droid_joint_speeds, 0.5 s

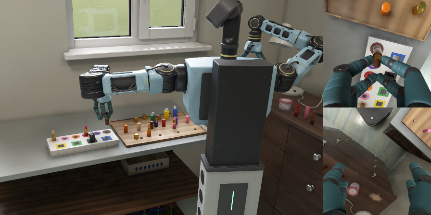R joints 120 58 -95 107 112 -105 -3, 422 -239 1121, 0 0 -100, 57 82 0, 112, tips 19 -66 131, 19 66 131, -19 66 131, -19 -66 131. L joints 109 101 -116 109 85 -84 41, 353 491 897, 0 -1 -100, -85 -53 1, 8, tips 19 12 130, 19 -12 131, -19 -5 129, -19 5 129. Torso joints 684. Base. Camera -1201 407 1552, 92 -12 -36, -11 -99 3

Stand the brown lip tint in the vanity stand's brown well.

[0.00, 0.00, 0.00, 0.00, 0.00, 0.00, 0.00, 0.00, 0.000, 0.000, 0.000, 0.000, 0.000, 0.000, 0.000, 0.000, 0.000, 0.000, 0.000, 0.000, -0.05, -0.03, -0.05, -0.03, -0.01, 0.11, 0.00, 1.00, 0.000, 0.000, 0.000, 0.000, 0.000, 0.000, 0.000, 0.000, 0.000, 0.000, 0.000, 0.000, 0.000, 0.000, 0.000, 0.000]
